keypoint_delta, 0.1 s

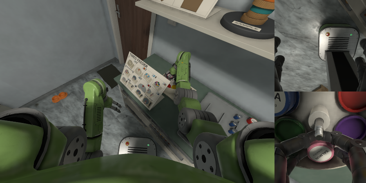R 317 666 573, -3 99 15, -98 1 -21, 0, tips 18 -8 141, 18 3 139, -18 30 146, -18 -29 147. L -195 602 235, 0 100 0, 100 0 -6, 126, tips 18 74 147, 18 -74 147, -18 -74 147, -18 74 147. Base. Camera 731, 0 85 53, 100 0 0

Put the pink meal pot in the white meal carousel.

R500500500510499502490500498t500491503i500512505m500487497r500513497 L500500500 B500500500
